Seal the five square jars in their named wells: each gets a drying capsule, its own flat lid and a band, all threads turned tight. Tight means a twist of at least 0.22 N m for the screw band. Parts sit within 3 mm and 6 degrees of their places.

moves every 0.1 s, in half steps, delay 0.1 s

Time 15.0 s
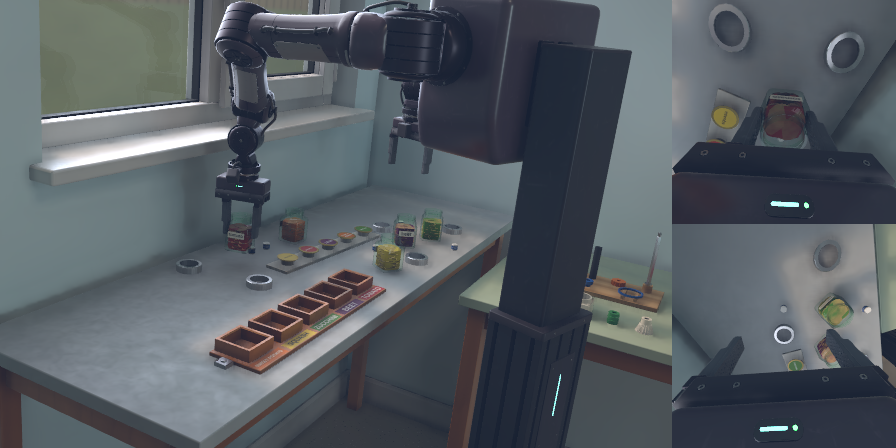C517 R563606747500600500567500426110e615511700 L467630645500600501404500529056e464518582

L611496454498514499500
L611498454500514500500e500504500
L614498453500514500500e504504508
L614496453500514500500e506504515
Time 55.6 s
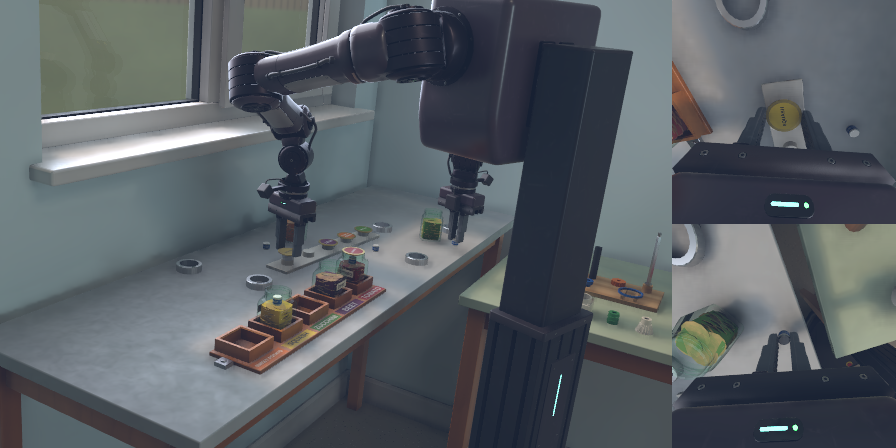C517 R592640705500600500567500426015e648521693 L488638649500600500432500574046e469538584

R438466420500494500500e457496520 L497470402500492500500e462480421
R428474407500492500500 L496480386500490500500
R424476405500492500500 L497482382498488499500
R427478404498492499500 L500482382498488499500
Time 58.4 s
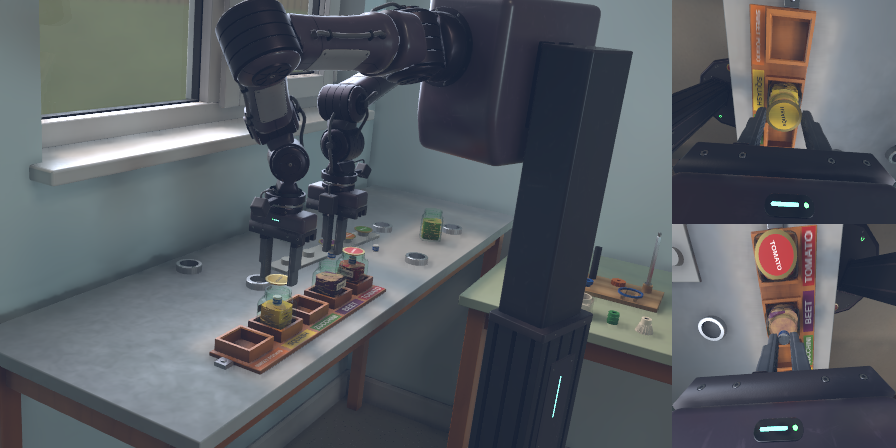C517 R510620602500600500586500449015e548525659 L486621561500600500414500551046e477515498

hold
hold
hold
R503510500
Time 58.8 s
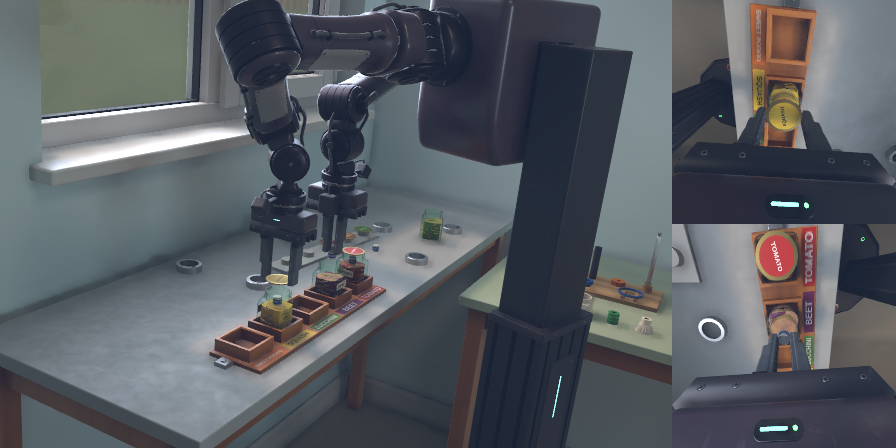C517 R510620602500600500586500449015e549525660 L486621561500600500414500551046e477515498

R503522500
R503526500502500501500
R504526501
R504520501
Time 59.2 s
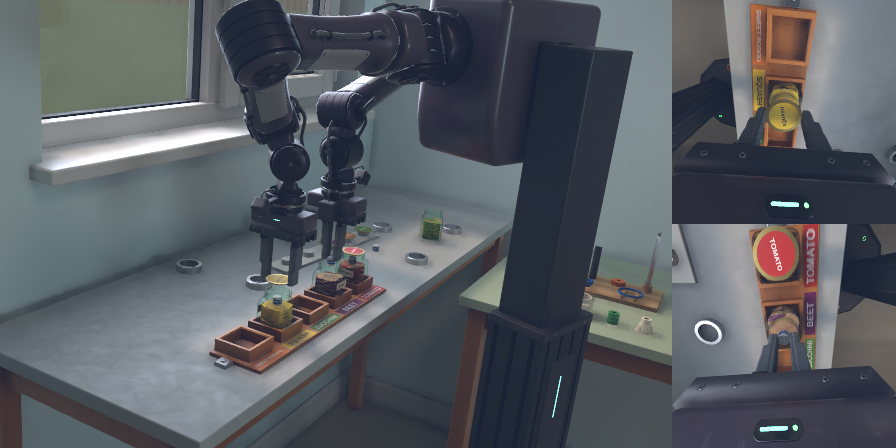C517 R510625602500600500586500449015e548528658 L486621561500600500414500551046e477515498

R502514501
R503508500
hold
hold
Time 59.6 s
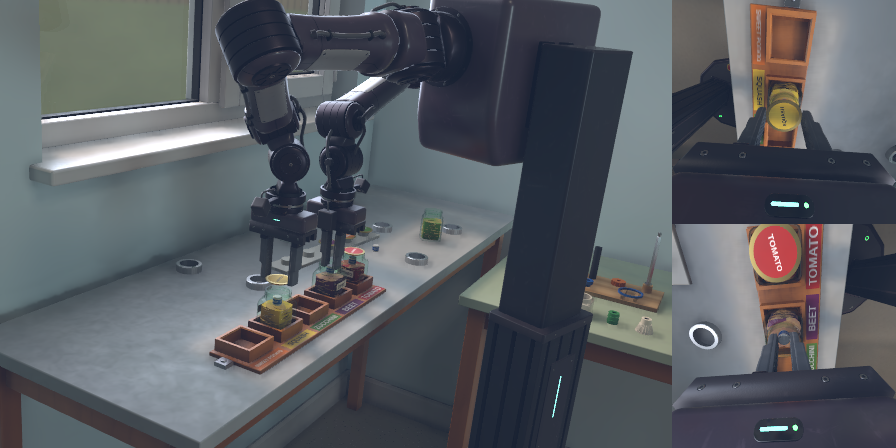C517 R511628602500600500586500449015e548529658 L486621561500600500414500551046e477515498

hold
R503498500500500500510
R503498500500500500503
L503504500
L503514500
L503518500
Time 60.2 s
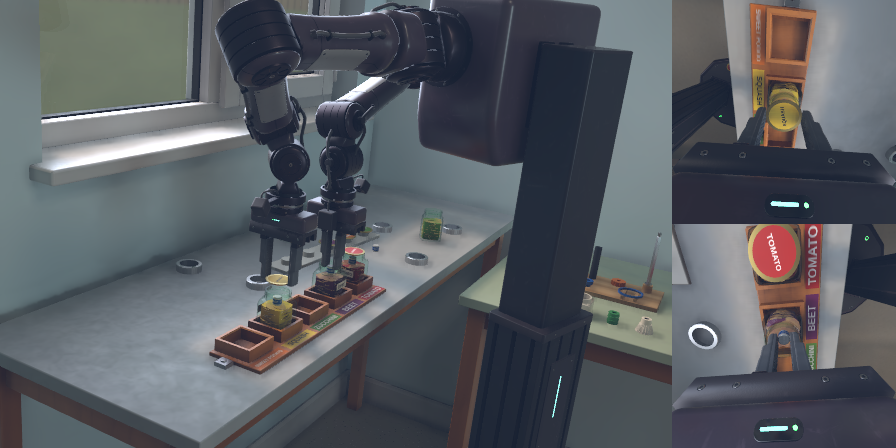C517 R511628602500600500586500449019e548529658 L486622561500600500414500551046e477515498

L503516500
L503510500
hold
hold
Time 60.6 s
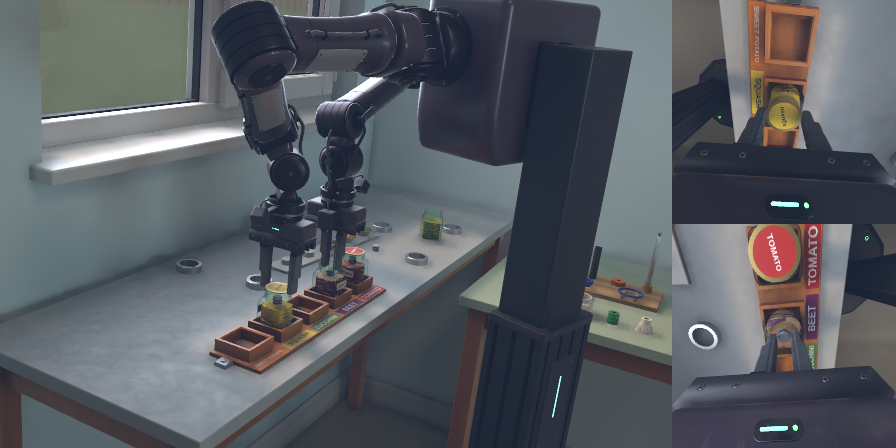C517 R511628602500600500586500449017e548529658 L486625561500600500414500551046e476516499

hold
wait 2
L503498502
hold
hold
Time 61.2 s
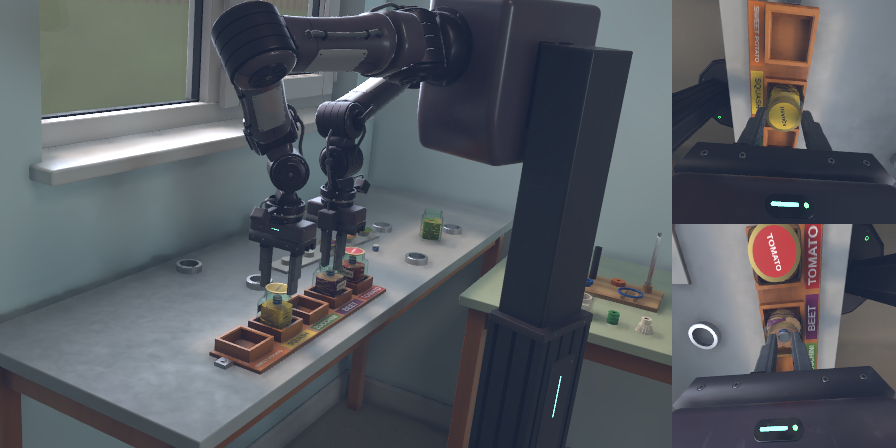C517 R511628602500600500586500449018e548529658 L486625562500600500414500551046e475516499

hold
R503498500500500500493
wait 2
R503498500500500500504
R503498500500500500490
hold
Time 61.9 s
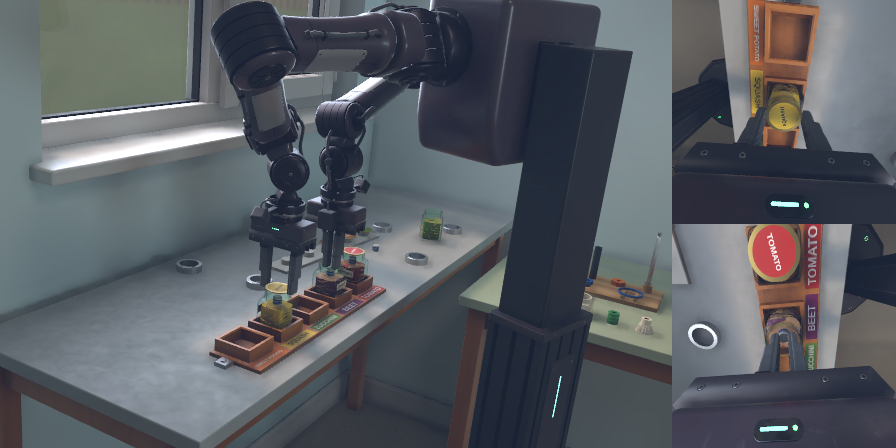C517 R511628602500600500586500449011e548529658 L486625562500600500414500551046e475516499

R502490501
R502476501
R503468500e498478503
R504466501500500500513
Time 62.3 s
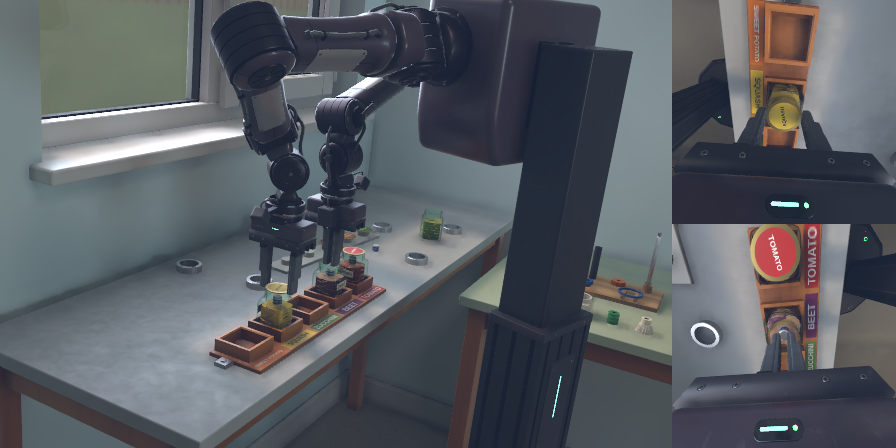C517 R510625602500600500586500449000e548526658 L486625562500600500414500551046e475516499

R503474500
R502488501
hold
hold
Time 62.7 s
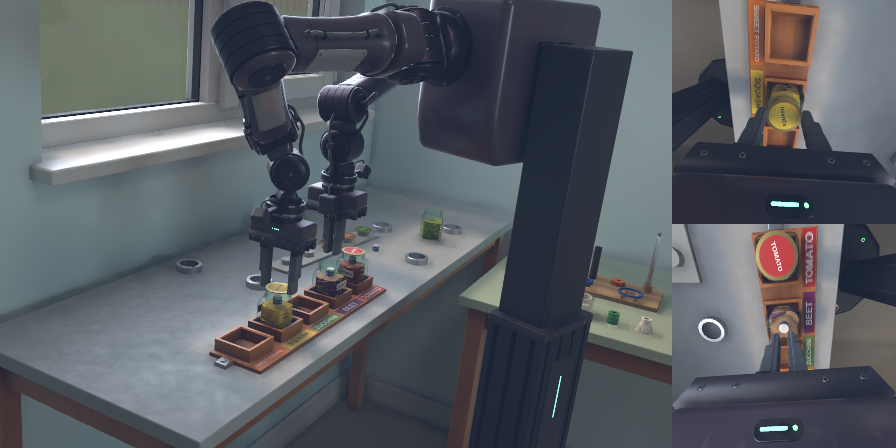C517 R510620602500600500586500449013e548524659 L486625562500600500414500551046e475516499

hold
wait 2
R503500500500500500540 L503498500501500498516
R503500500500500500540
R503498500500500500540
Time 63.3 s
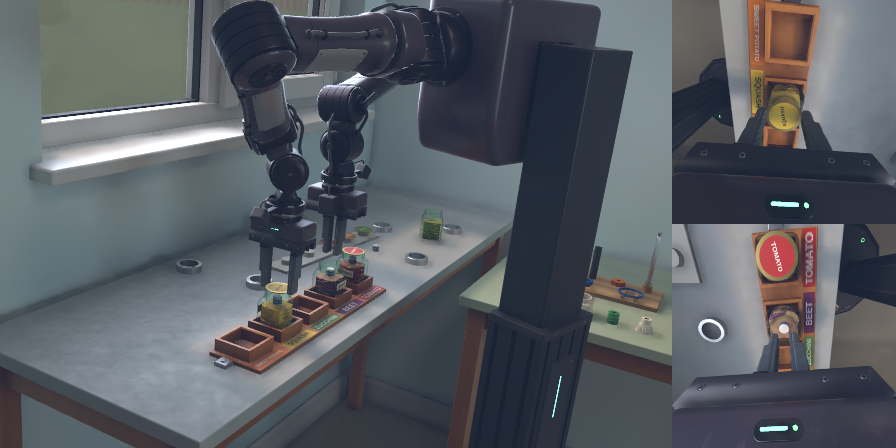C517 R510621602501600500586500449014e548525659 L486625561501600500414500551046e476516499

R503498500500500500540
R504498501500500500540
R504498501499500502527
hold
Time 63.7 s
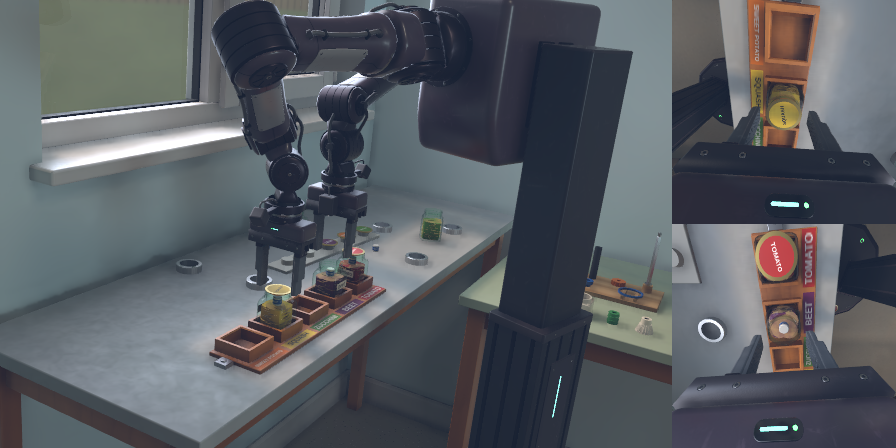C517 R511621602501600500586499450064e548524659 L486625561501600500414500551062e476516499

hold
R503498500 L502496501
R503486502 L503486502
R506474509 L504474511
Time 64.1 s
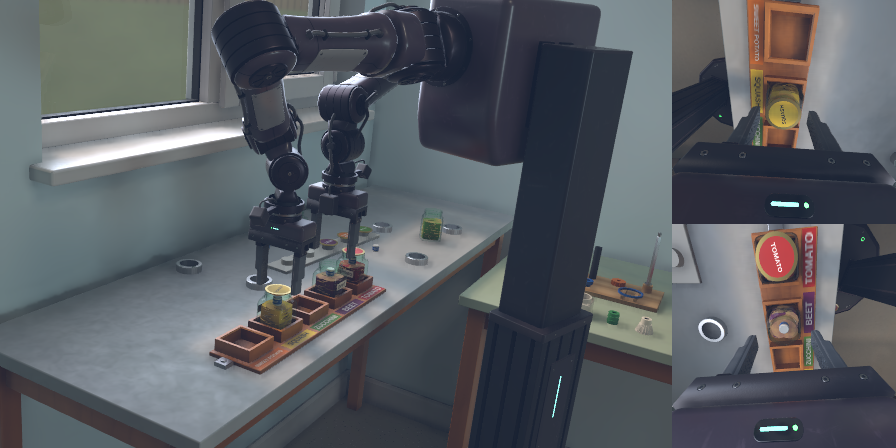C517 R511619603500600500586500449070e549524660 L486624562501600500414500551062e476515499

R515472537502494501500 L511468538499502502500
R523480568502488501500 L518470569499506502500
R529498597500484500500 L522484597500508500500
R533516615498482499500 L524500617500508500500e431538633
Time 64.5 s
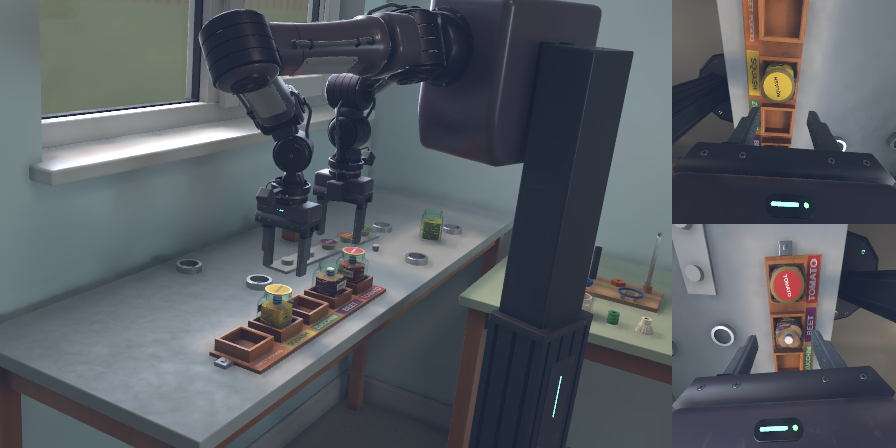C517 R515616616499600500590501457070e556520672 L489619576500600501416500554062e467521512

R536522621498482499500 L528508622500508500500
R537522619500480500500e564482561 L528508622500508500500
R538522615502480501500 L532510620500510500500e480524648
R538520615500480500500 L530510619500510500500e494508646
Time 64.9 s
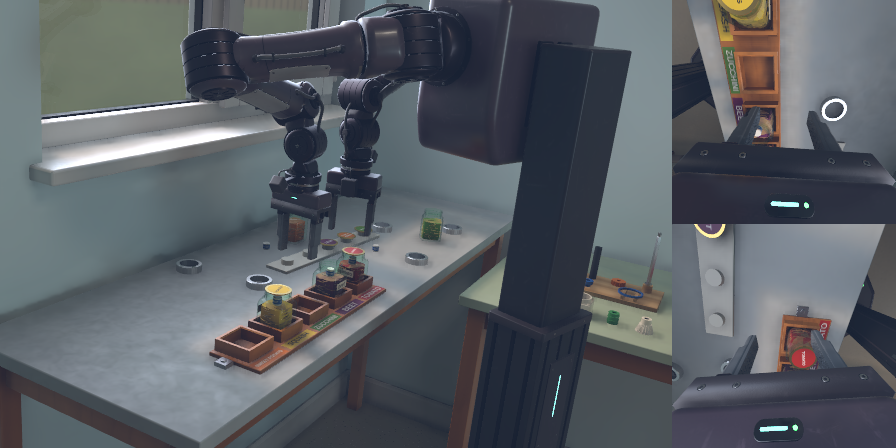C517 R522621644500600500596500471070e571516686 L495621604500600500420500559062e457528545

R536520618500482500500 L527512619500508500500e510506638
R535522619502482501500 L527516619502508501500e522498633
R536522618500480500500 L527520619502510501500e532500623
R536522618500480500500 L526522618502510501500e543510611
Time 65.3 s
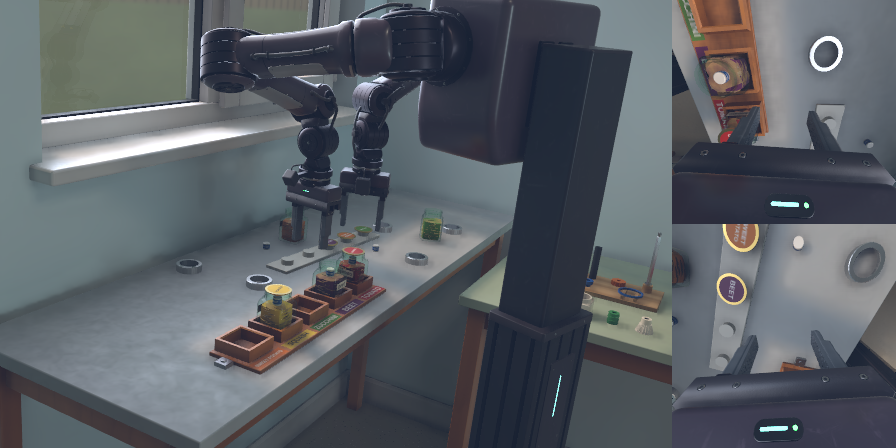C517 R530626670500600500599500485070e585514695 L500625631500600500424500565062e462528575

R536522618502480501500e555514520 L527524616501508498500e554518604
R536520618502480501500e549520515 L525524615501508498500e564516601
R536522618501480498500 L525524615502508501500
R534520617500480500500e524518505 L524524614502508501500
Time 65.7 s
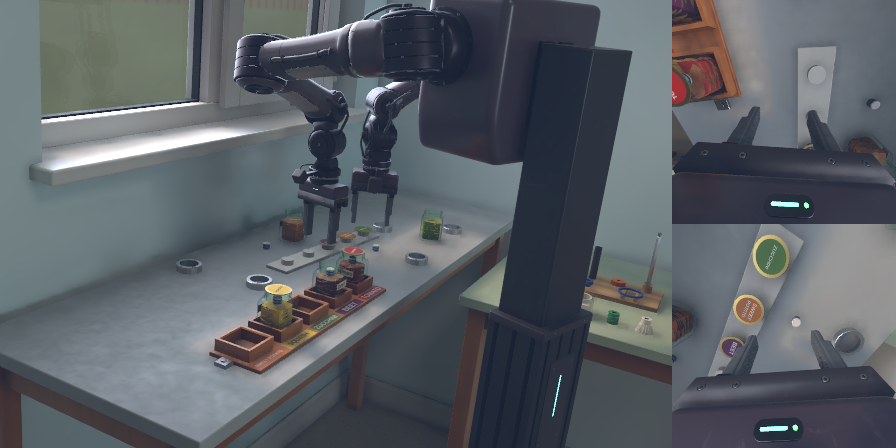C517 R537632697500600500600500501070e596516698 L506631657500600499428501569062e476531597

R534520614500482500500e518526503 L523526608502508501500
R533520611502482501500e507526500 L522524600502508501500e612508581
R532520610502480501500e495530496 L516516578503506500500
R533518605503482500500e485538493 L508508552503504500500
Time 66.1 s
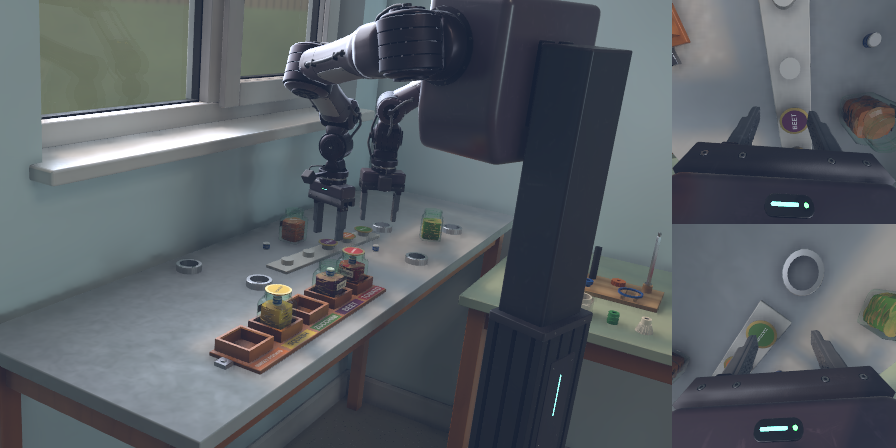C517 R545637724500600499599500515070e600521699 L511636680501600499432501573062e498534614

R522512580503486500500e479538491 L503504522502502501500
R514506548500490500500e477526490
R507502520
R502498504
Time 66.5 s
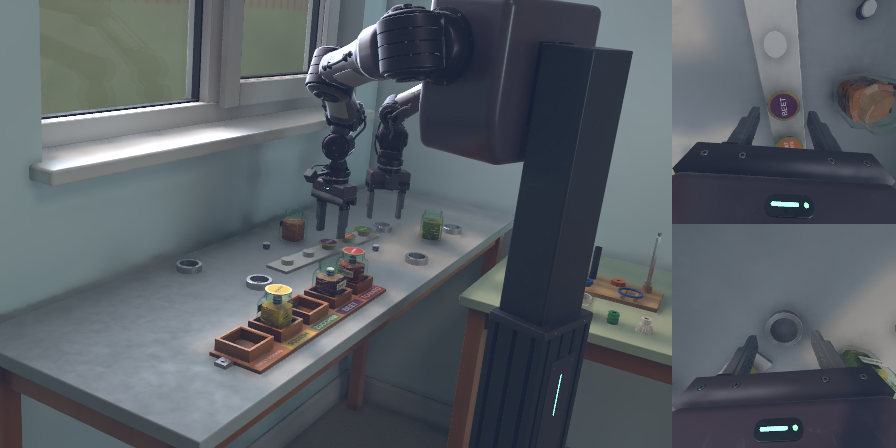C517 R549639737500600499597500523070e597526697 L511637683500600500433500574062e504535617

R501498498503500500500
L501498496
hold
R501496496
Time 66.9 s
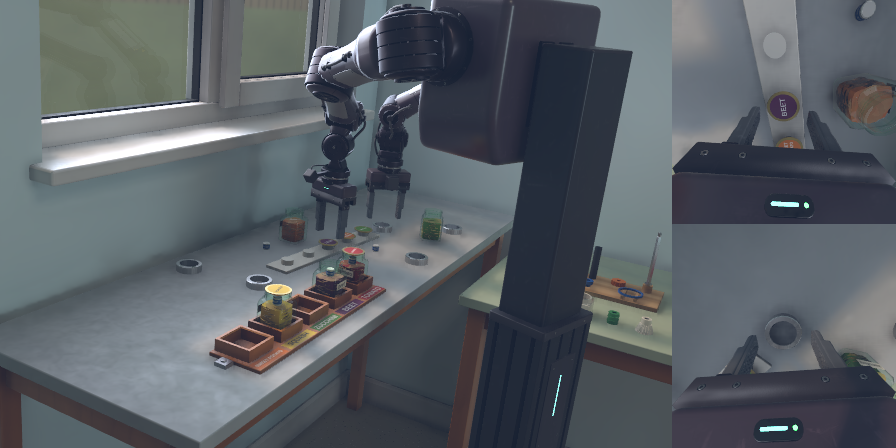C517 R549639737500600500597500523070e597526697 L511637684500600500433500574062e504535617

R499496494
L499498492
L498496489
hold
